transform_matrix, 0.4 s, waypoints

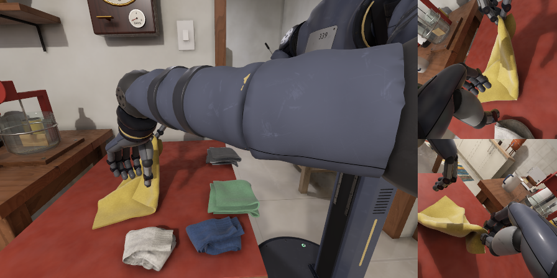R 578 -26 961, 22 10 -97, 87 43 24, 0, tips 17 46 121, 21 60 126, 4 52 123, -12 52 122, -28 54 110. L 571 159 930, -1 0 -100, -67 74 1, 43, tips 15 -18 124, 21 -76 125, 4 -76 125, -13 -77 122, -28 -79 109. Base. Camera 417 548 1161, -1 -94 -35, -100 2 -3
right matrix: -0.439 0.872 0.218 0.578 0.898 0.429 0.097 -0.026 -0.009 0.238 -0.971 0.961; gripper: 0.000; thumb: 0.017 0.046 0.121; index: 0.021 0.060 0.126; middle: 0.004 0.052 0.123; ring: -0.012 0.052 0.122; little: -0.028 0.054 0.110
left matrix: -0.743 -0.669 -0.007 0.571 -0.669 0.743 0.003 0.159 0.003 0.007 -1.000 0.930; gripper: 0.043; thumb: 0.015 -0.018 0.124; index: 0.021 -0.076 0.125; middle: 0.004 -0.076 0.125; ring: -0.013 -0.077 0.122; little: -0.028 -0.079 0.109
base: 0.000 0.000 0.000

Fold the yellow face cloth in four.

right matrix: -0.417 0.853 0.315 0.585 0.909 0.394 0.137 -0.022 -0.007 0.343 -0.939 1.018; thumb: 0.017 0.058 0.116; index: 0.020 0.045 0.121; middle: 0.004 0.051 0.123
left ring: -0.013 -0.076 0.122; little: -0.028 -0.078 0.109
